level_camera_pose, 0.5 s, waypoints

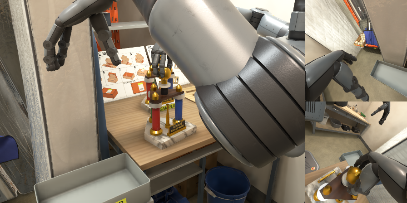R 40 239 891, -2 100 0, -49 0 -87, 60, tips 17 8 123, 27 85 125, 6 85 124, -13 40 66. L -138 101 478, 0 100 1, 100 0 1, 96, tips 17 13 122, 29 -106 123, 6 -107 125, -18 -107 121. Base. Camera 509, -1 38 93, 100 3 0
R510560473498600500451500413060t500500500i500500500m500500500r500500500 L466525369500600501600500501096t500500500i500500500m500500500r500500500 B500500500

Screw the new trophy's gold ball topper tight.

R510560473499600500545500411060t500501500m500499500r500500499 L466525369501600501600499501096
